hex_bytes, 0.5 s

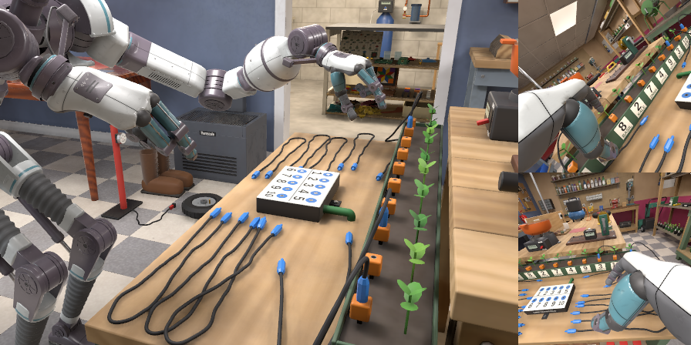R -145 215 664, 39 77 51, 81 -1 -59, 50, tips 22 10 154, 21 106 154, 9 55 93. L 265 264 1110, 39 88 -26, -55 45 70, 51, tips 22 -9 153, 21 -107 155, 9 -55 92. Base. Camera 409, 0 37 93, 100 0 0

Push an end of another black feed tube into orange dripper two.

80080080080080080093780080080080080080080080080095288F7DB6E99F740C922800800800800800800800800800800800800
